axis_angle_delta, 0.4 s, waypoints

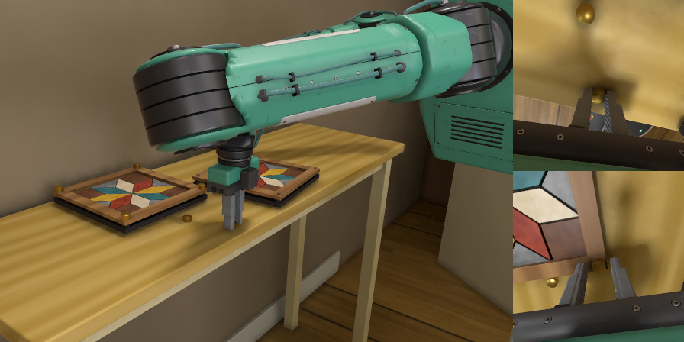R 658 22 910, 0 -1 -100, 98 21 0, 32. L 415 325 875, 0 -1 -100, 16 -99 1, 17. Base. Camera -170 976 1280, 60 -73 -33, -76 -64 4

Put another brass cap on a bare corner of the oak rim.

right position: -1.0 -0.5 1.8; rotation: 0.30 -0.95 0.08 0.1
left position: -0.1 -1.6 3.4; rotation: 0.52 -0.20 0.83 0.3; gripper: 0.0
base: 0.0 0.0 0.0
